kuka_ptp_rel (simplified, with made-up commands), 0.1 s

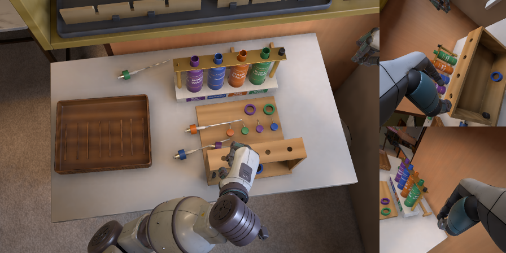R joints 110 79 -92 93 126 -40 -47, 737 -471 269, 23 20 -95, 70 64 31, 0, tips 19 47 152, 27 62 154, 9 55 84. L joints 54 13 -56 143 -7 -111 14, 495 -58 225, 41 23 -88, -78 59 -21, 24, tips 22 -27 153, 22 -88 155, 9 -54 93. Torso joints 482. Base. Camera 263 77 1195, 33 -4 -94, -13 -99 0

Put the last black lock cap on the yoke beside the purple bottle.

R: PTP_REL {A1 0.00, A2 0.04, A3 0.04, A4 -0.04, A5 0.10, A6 -0.04, A7 -0.10}
R: GRIP(0.2)
L: PTP_REL {A1 -0.29, A2 -1.33, A3 -1.39, A4 -0.24, A5 -2.41, A6 -1.26, A7 -0.96}
L: GRIP(23.8)
